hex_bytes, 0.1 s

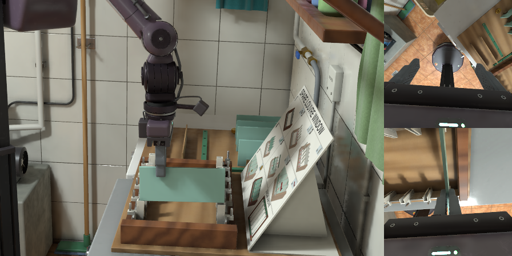R -47 506 1219, 3 100 0, -4 0 -100, 4. L -143 190 2021, 0 100 0, 68 0 -74, 110. Base. Camera 669, 1 32 95, 100 -4 0

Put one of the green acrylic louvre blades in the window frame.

7E77FF80C7FE8087F1FFB800800800800800800000800800800
